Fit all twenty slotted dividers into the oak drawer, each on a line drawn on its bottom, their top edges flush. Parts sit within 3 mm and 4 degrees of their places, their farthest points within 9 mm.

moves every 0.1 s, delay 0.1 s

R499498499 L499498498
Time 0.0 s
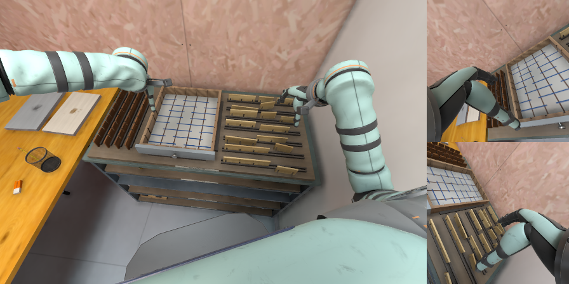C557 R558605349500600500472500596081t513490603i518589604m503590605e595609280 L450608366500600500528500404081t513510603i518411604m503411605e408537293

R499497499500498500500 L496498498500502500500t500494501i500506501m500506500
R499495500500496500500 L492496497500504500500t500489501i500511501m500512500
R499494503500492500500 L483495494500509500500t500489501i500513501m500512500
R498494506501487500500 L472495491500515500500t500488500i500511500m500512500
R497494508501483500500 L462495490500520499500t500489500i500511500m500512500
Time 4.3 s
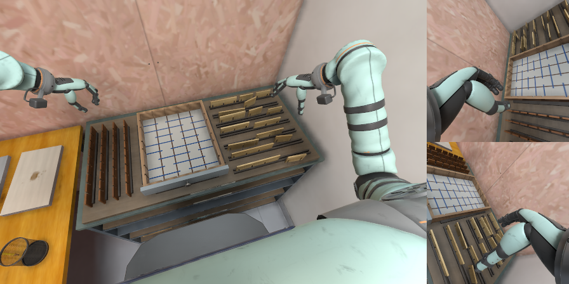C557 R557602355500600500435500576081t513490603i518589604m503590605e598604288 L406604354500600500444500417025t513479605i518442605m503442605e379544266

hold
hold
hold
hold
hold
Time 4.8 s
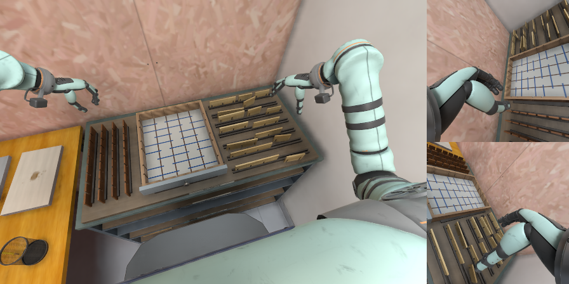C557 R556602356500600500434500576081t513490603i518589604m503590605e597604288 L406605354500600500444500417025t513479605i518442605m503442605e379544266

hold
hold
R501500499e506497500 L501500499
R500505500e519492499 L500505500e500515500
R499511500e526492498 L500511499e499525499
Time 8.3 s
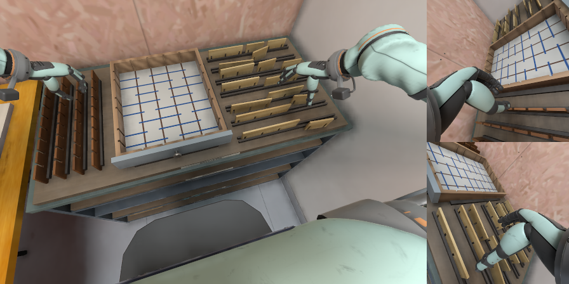C564 R561598341500600500435500576081t513490603i518589604m503590605e630556274 L410604338500600500432500426025t513479605i518442605m503442605e376558252

L501515491500519500500
L500516491500520500500
L501517490500520500500
L501518490500519500500
L500517492500517500500
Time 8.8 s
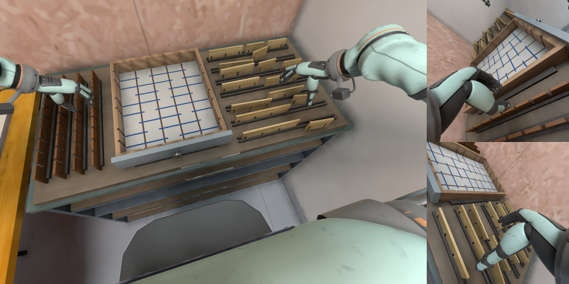C564 R561598341500600500435500576081t513490603i518589604m503590605e630556274 L410613333500600500410500456025t513479605i518442605m503442605e379565254

L500517494500514500500
L500516495500510500500
L500513496500506500500
L500510497
hold
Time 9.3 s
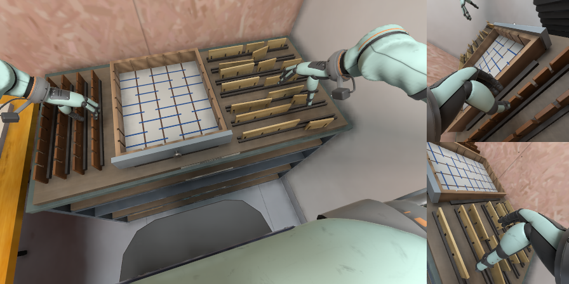C564 R561598341500600500435500576081t513490603i518589604m503590605e630556274 L410621331500600500404500472025t513479605i518442605m503442605e381569256

L500500499500500501500
hold
L500499499500500500500
Lt500496500i500503500m500503500
L499504501t500494500i500505500m500505500
L499509502i500505500m500505500
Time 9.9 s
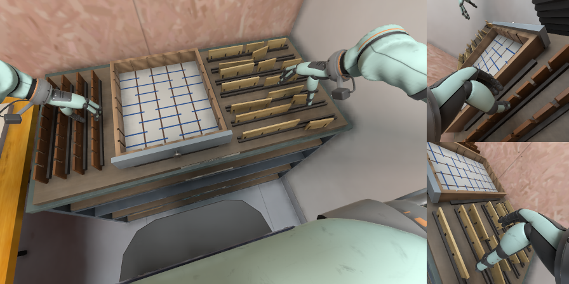C564 R561598341500600500435500576081t513490603i518589604m503590605e630556274 L410622332500600500404500472022t513477605i518444605m504443605e382570256

L499512501t500495500i500505500m500505500
L500512500t500495500i500505500m500505500
L500510499i500505500m500505500
L500506498t500495500i500505500m500505500
L500503499t500495500i500505500m500505500
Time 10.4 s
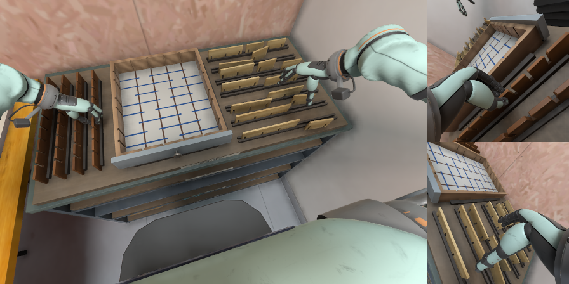C564 R561598341500600500435500576081t513490603i518589604m503590605e630556274 L410629332500600500404500472007t513470605i518451605m504451605e384573257

L500501499t500495500i500506500m500505500
Lt500494498i500504499m500502499
L499500499t502482493i499511495m500505497
Lt504472485i498517490m501508494
L500499499t504470483i498519489m501510494
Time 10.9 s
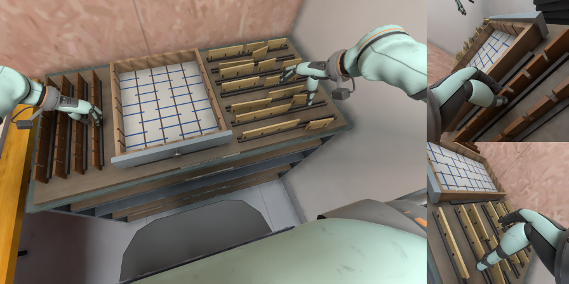C564 R561598341500600500435500576081t513490603i518589604m503590605e630556274 L410630332500600500404500472002t513468605i518454606m503454606e384574257

Lt504470484i498520489m501511494
Lt503471485i497520490
Lt505471485m499511495
Li498517492
Li498517492
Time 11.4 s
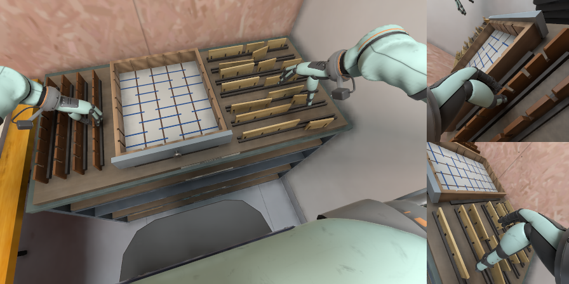C564 R561598341500600500435500576081t513490603i518589604m503590605e630556274 L410630332500600500404500472000t513466604i518454605m505454605e384574257

hold
Lt504472485
Lm501512494
hold
hold
hold
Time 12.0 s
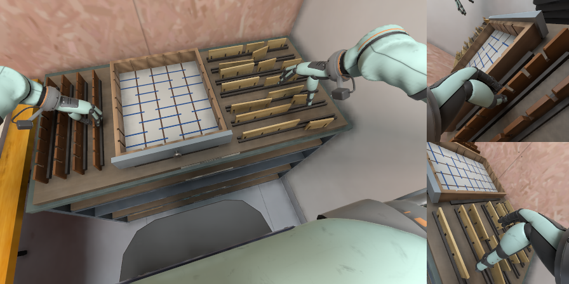C564 R561598341500600500435500576081t513490603i518589604m503590605e630556274 L410630332500600500404500472000t513466604i519454606m505454606e384574257

hold
L500495499501502500500
L500490499502504499500
L500484498503507499500
L500478498504508499500
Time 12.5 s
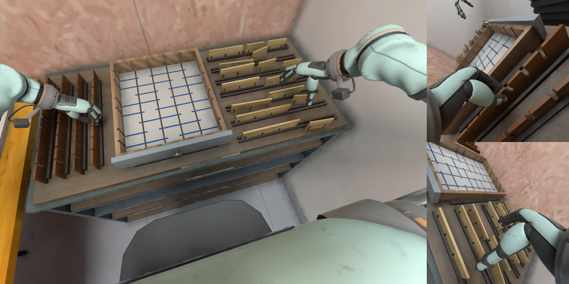C564 R561598341500600500435500576081t513490603i518589604m503590605e630556274 L410626332501600503402501478000t514466604i519454606m505454606e383572257

L500473498503506499500
L500469499
L502466500
L507465501
L520469505
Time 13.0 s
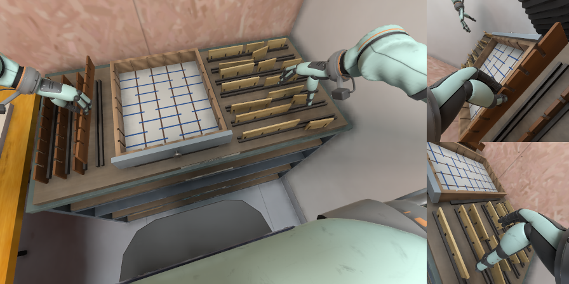C564 R561598341500600500435500576081t513490603i518589604m503590605e630556274 L412610333502600505401503483000t514466604i519454606m505454606e381565257

L533477509501501499500e506490515
L542485512
L547492514
L548496514
L548497514
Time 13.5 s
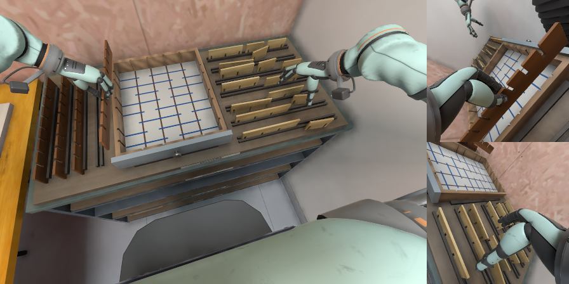C564 R561598341500600500435500576081t513490603i518589604m503590605e630556274 L434603340502600506401503484000t514466604i519454606m505454606e387563267

L548499514
L548500513
L548500513502500500500
L548500514
L548501514
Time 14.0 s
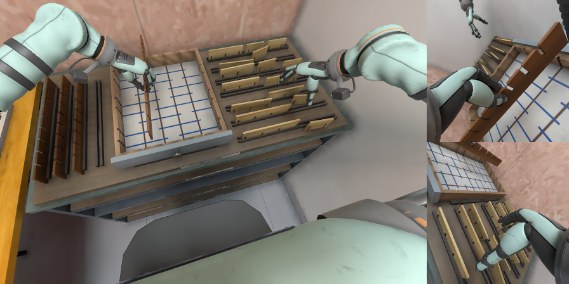C564 R561598341500600500435500576081t513490603i518589604m503590605e630556274 L461604348502600507401503484000t514466604i519454606m505454606e402564281

L547502513501499499500
L545503513
L541505512
L533507509
L524508506
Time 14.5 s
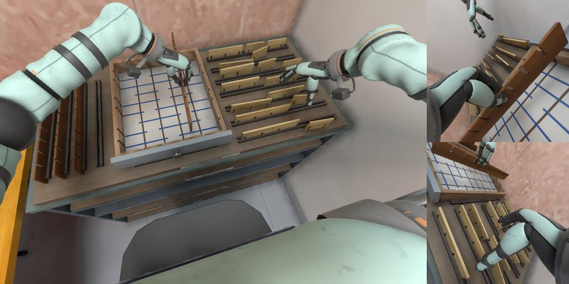C564 R560598341500600500435500576081t513490603i518589604m503590605e630556274 L484607356503600507401504484000t514466604i519454606m505454606e421565290

L513508503
L504506501
L500503499
L499500498501500500500
hold
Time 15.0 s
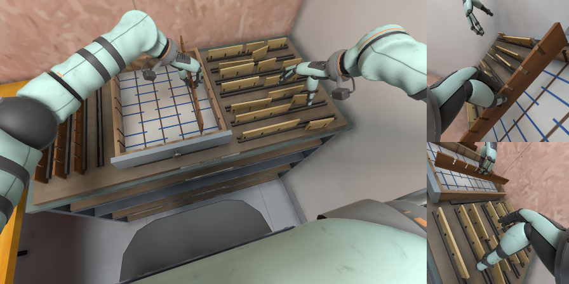C564 R560598341500600500435500576081t513490603i518589604m503590605e630556274 L488610357503600508401504484000t514466604i519454606m505454606e425567290

hold
L499498499
hold
L498501499501499498500
L496506499501497496500
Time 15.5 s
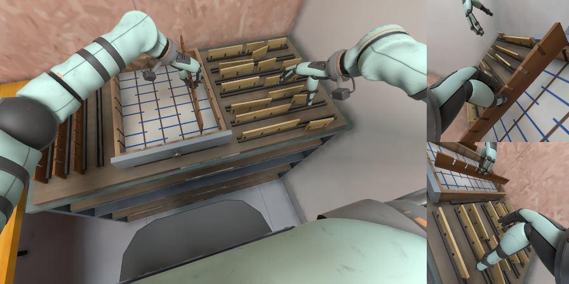C564 R560598341500600500435500576081t513490603i518589604m503590605e630556274 L488611357504600508402505483000t514466604i519454606m505454606e425567290

L495508499501496495500
L496506499500497496500
L498502499500498498500
hold
hold
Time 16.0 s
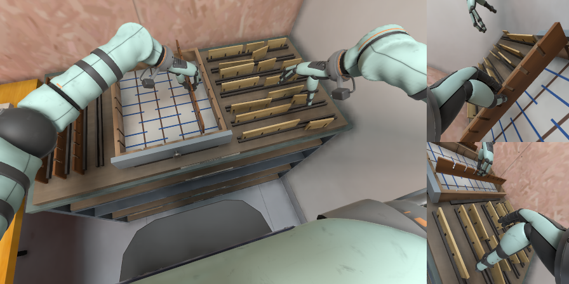C564 R560598341500600500435500576081t513490603i518589604m503590605e630556274 L487614357509599509403511478000t514466604i519454606m505454606e423571288

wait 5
L499498498
hold
hold
hold
L500498499
L501499499
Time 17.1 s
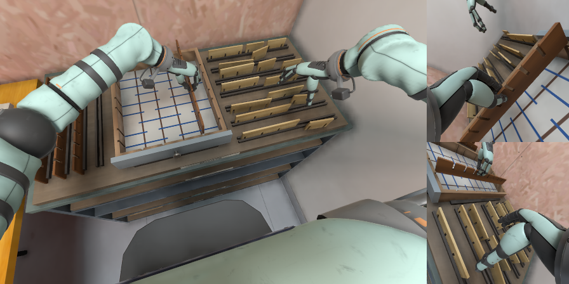C564 R560598341500600500435500576081t513490603i518589604m503590605e630556274 L487614357509599509403510478000t514466604i519454606m505454606e423571288

L501500498
L500501498500501499500
L499501499
L499501500500500500500
L499502499
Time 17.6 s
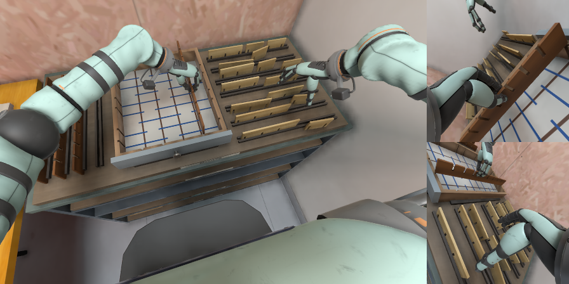C564 R560598341500600500435500576081t513490603i518589604m503590605e630556274 L487615357510599508403511479000t514466604i519454606m505454606e424572288

L499502499501500501500
L499501499e501498500
L499500498502500500500e499498500
hold
hold
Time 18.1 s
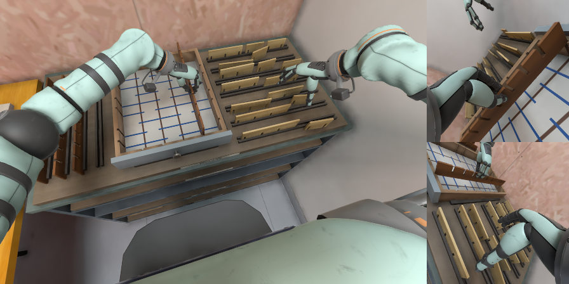C564 R560598341500600500435500576081t513490603i518589604m503590605e630556274 L487617358509599510403511479000t514466604i519454606m505454606e423572288

hold
L500500498
L500502497499500499500
L500506497
L500511498
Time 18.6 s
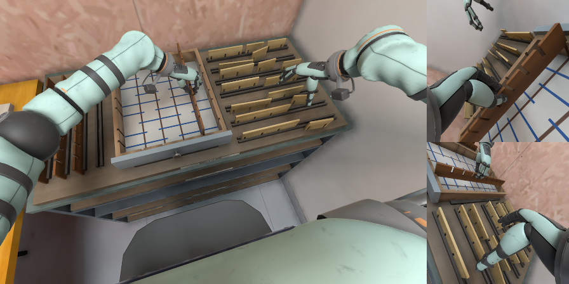C564 R560598341500600500435500576081t513490603i518589604m503590605e630556274 L487619357510599509403511479000t514466604i519454606m505454606e424573288

L500514497
L500515496
L500515497
L500513497501500501500
L500509497
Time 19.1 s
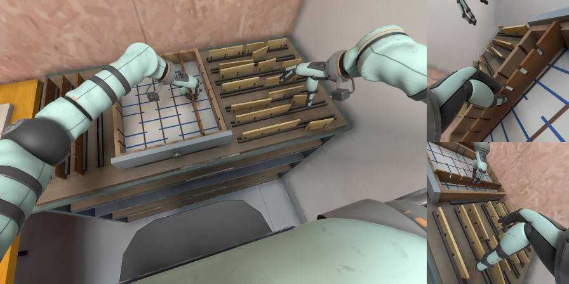C564 R560598341500600500435500576081t513490603i518589604m503590605e630556274 L487627357509599510403511479000t514466604i519454606m505454606e426577287

L500505498501500500500
hold
hold
L499500499
hold
Lt503478490i498513494m499509496
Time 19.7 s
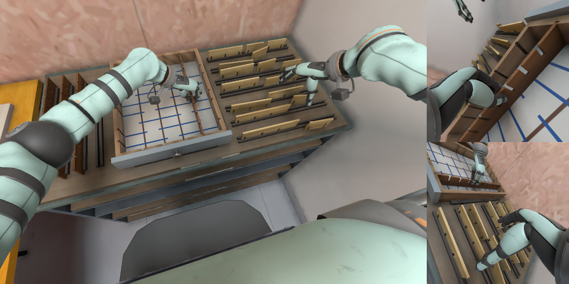C564 R560598341500600500435500576081t513490603i518589604m503590605e630556274 L487629358509599510403511479000t514466604i518453606m505454606e427577287

Lt501492498i499505499m500503499
Lt500501500i500499500m500499500
Lt500501500
Lt500502499i500498499m500498499
Li500498500m501498500
Lt500505500i500494500m501494500
Lt499510500i500490500m500490500
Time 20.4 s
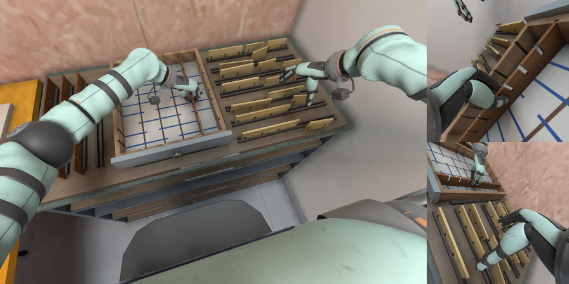C564 R560598341500600500435500576081t513490603i518589604m503590605e630556274 L487629357509599510403511479006t514469604i518451606m505451606e427578286

Li500492499m499492499
Lm498495499
Li499499500
hold
hold
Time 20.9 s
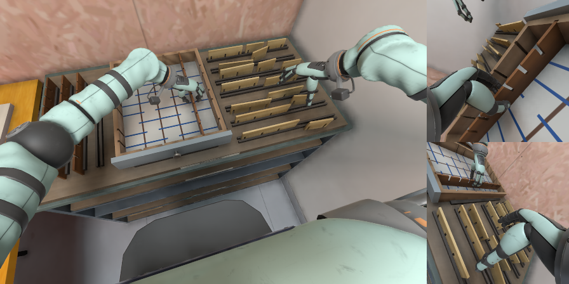C564 R560598341500600500435500576081t513490603i518589604m503590605e630556274 L487629357509599510403511479025t513479604i518442605m504442605e427578286

hold
L500497498
L500491498
L499484498
L496474498
L490468496
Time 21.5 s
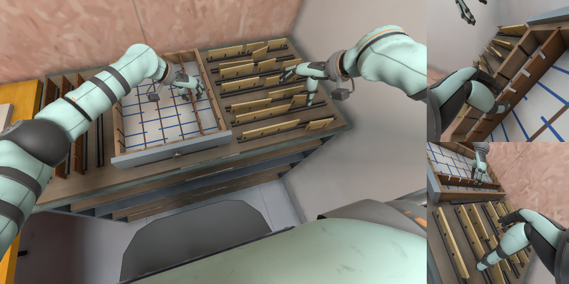C564 R560598341500600500435500576081t513490603i518589604m503590605e630556274 L486623357509599511403511479025t513479604i517442605m504442605e424575287

L476470491499500501500
L461475487498499501500
L450482484498499501500e459491485
L444489481498499501500e458492481
L441495480497499501500
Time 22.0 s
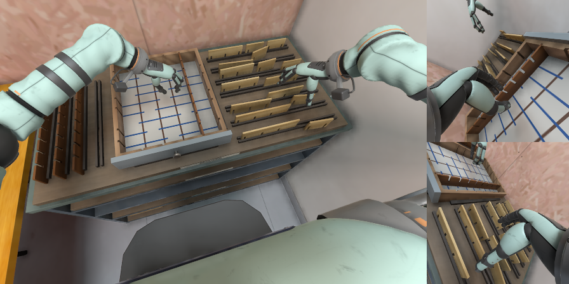C564 R560598341500600500435500576081t513490603i518589604m503590605e630556274 L465611350507599509403509477025t513479604i517442605m504442605e404569280

L441497480497499502500
L442499481498499502500
L441499481498499502500
L441499481497499502500
L441500481497499501500
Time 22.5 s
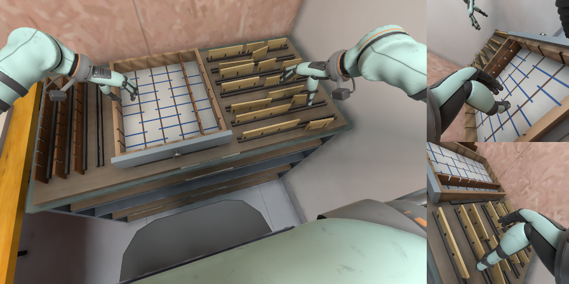C564 R561598341500600500435500576081t513490603i518589604m503590605e630556274 L437610341504600505403505475025t513479604i517442605m504442605e390568268

L441502481497499501500
L442504481498499502500
L447508482498499502500
L454512484498499502500
L465517488
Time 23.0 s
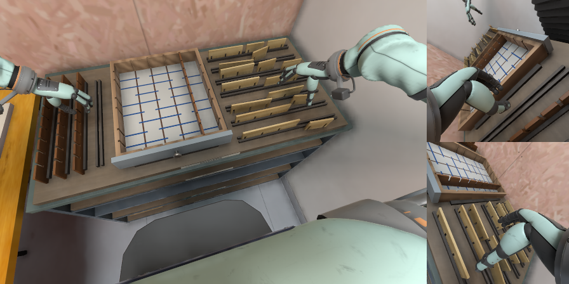C564 R561598341500600500435500576081t513490603i518589604m503590605e630556274 L406614331501600501404502473025t513479604i517442605m504442605e380566256

L478519493499500501500
L489516496
L497511498
L500505498
hold
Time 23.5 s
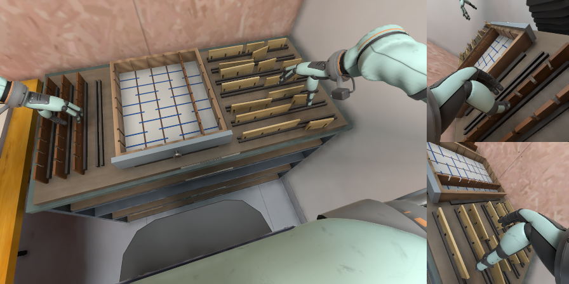C564 R561598341500600500435500576081t513490603i518589604m503590605e630556274 L398622329501600500404501473025t513479604i517442605m504442605e380569253

L500498499
hold
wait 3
L501499500
hold
hold
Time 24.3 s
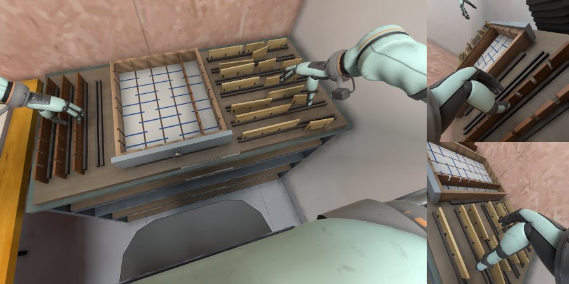C564 R561598341500600500435500576081t513490603i518589604m503590605e630556274 L398623329500600500404500473025t513479604i517442605m504442605e380569254

hold
L500502498t500496501i500505500m500504501
L500507498
L500510498t500495500i500506500m500504500
L500511499t500494500i500506500m500506500
L500510499t500494500i500506500m500506500e503502503
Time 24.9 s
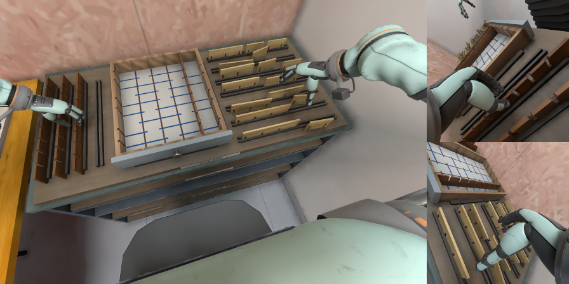C564 R561598341500600500435500576081t513490603i518589604m503590605e630556274 L398626329500600500404500472016t513475605i517448606m504446605e381571254

L500506499t500495500i500506500m500505500
L500502499t500495500i500506500m500506500
L500501499t500494500i500506500m500506500
Lt500499499i500502499m500506499
Lt500492497i500507497m500502498
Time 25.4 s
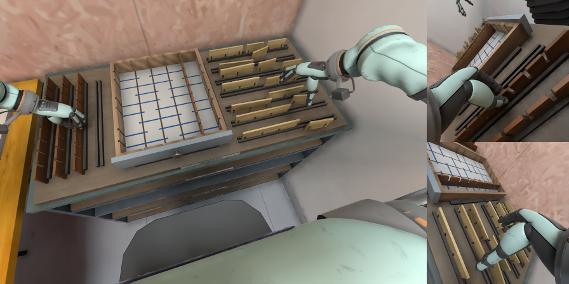C564 R561598341500600500435500576081t513490603i518589604m503590605e630556274 L398630329500600500404500473003t513470605i518454607m504454606e381572254

Lt502480491i499513494m500504496
Lt504468485i498517491m500507496
Lt504467483i498518490
Li497519489m501507497
Lt505470484i497521489m501508496
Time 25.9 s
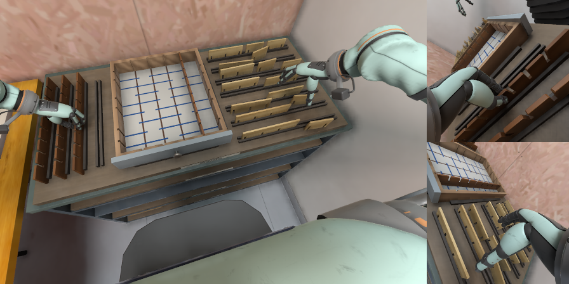C564 R561598341500600500435500576081t513490603i518589604m503590605e630556274 L398630329500600500404500472000t513468605i518456606m503455605e382572254

Li498517491m501509495
hold
Lt504471484
Lt503471484
hold
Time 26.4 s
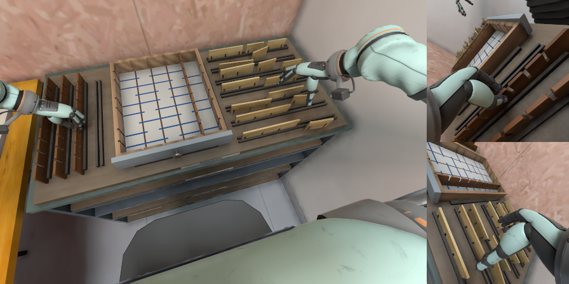C564 R561598341500600500435500576081t513490603i518589604m503590605e630556274 L398630329500600500404500473000t514467604i518455606m505454605e382572254

hold
hold
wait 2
L500495498501501500500
L500490498502502500500
L500483498503505499500
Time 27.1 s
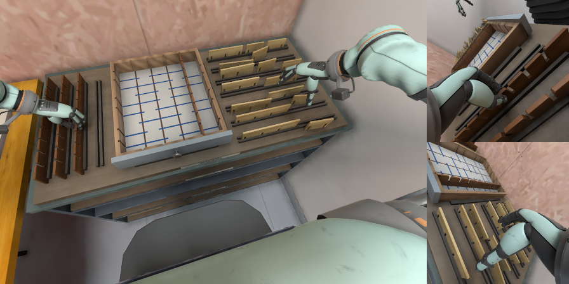C564 R561598341500600500435500576081t513490603i518589604m503590605e630556274 L398629329500600501404501474000t514467604i518454606m505454605e381571254

L500477499504507498500
L500472499503505499500
L501469499
L503467499
L506466501
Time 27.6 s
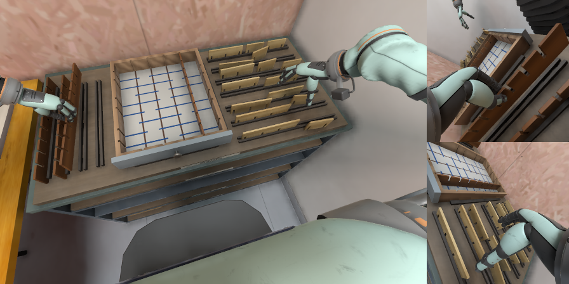C564 R561598341500600500435500576081t513490603i518589604m503590605e630556274 L398615329502600505402503481000t514466604i518454606m505454605e378565253

L519471505
L532477510501500499500
L541485513
L545491513
L547495514
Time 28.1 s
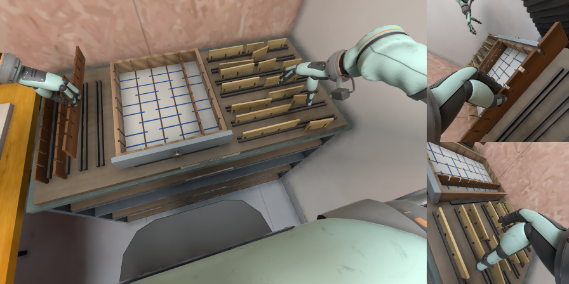C564 R561598341500600500435500576081t513490603i518589604m503590605e630556274 L413603334502600506402503481000t514466604i518454606m505454605e381562259

L547497514
L547499513e517502523
L547500513
L546500514502500499500
L546500514
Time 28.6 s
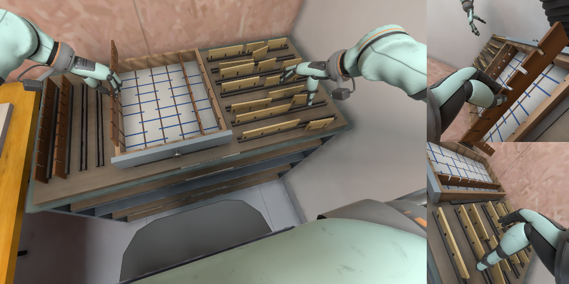C564 R561598341500600500435500576081t513490603i518589604m503590605e630556274 L439603342502600506402503481000t514466604i518454606m505454605e390563271

L546501513
L546502513
L543503513
L539505511501500500500
L531507509
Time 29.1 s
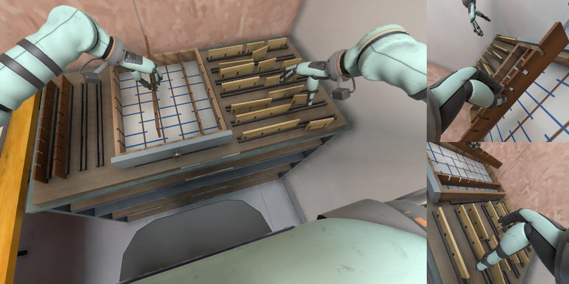C564 R561598341500600500435500576081t513490603i518589604m503590605e630556274 L464605350503600507402504481000t514466604i518454606m505454605e406565283

L522508506
L512508502
L504506500
L500503499
L500499499501500500500
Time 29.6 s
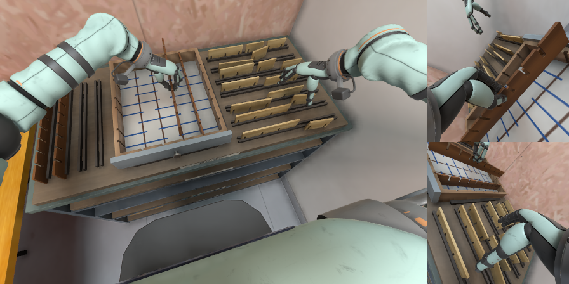C564 R560598341500600500435500576081t513490603i518589604m503590605e630556274 L473610353503600507402504481000t514466604i518454606m505454605e411567285

hold
hold
hold
hold
L498498498
